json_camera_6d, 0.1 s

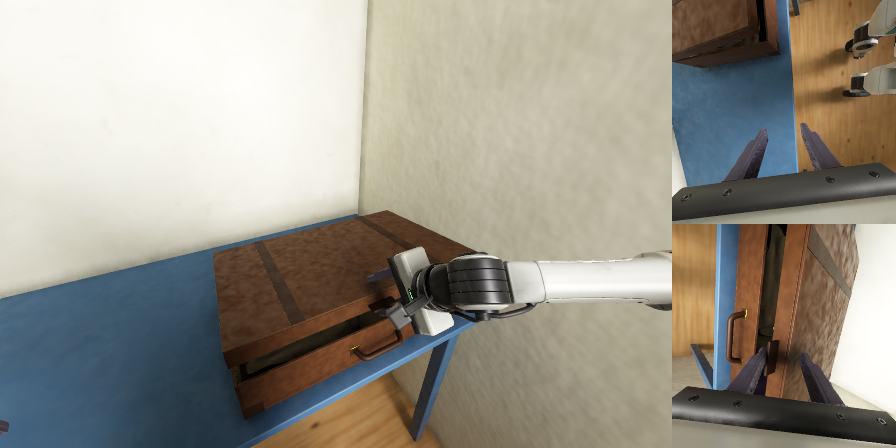R 91 150 546, -31 30 90, -32 -93 20, 61. L -343 236 242, -8 72 69, 50 63 -60, 60. Base. Head -24 30. Camera 597, 0 -87 -50
{"right": {"position": [0.091, 0.150, 0.546], "rotation": [-0.895, 0.222, -0.388, -0.318, -0.926, 0.202], "gripper": 0.061}, "left": {"position": [-0.343, 0.236, 0.242], "rotation": [0.864, -0.297, 0.405, 0.497, 0.628, -0.599], "gripper": 0.060}, "base": [0.000, 0.000, 0.000], "head": [-0.422, 0.519]}

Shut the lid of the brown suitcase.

{"right": {"position": [0.093, 0.162, 0.548], "rotation": [-0.894, 0.222, -0.388, -0.318, -0.926, 0.203], "gripper": 0.060}, "left": {"position": [-0.343, 0.236, 0.242], "rotation": [0.864, -0.298, 0.405, 0.497, 0.628, -0.599], "gripper": 0.060}, "base": [0.000, 0.000, 0.000], "head": [-0.420, 0.520]}
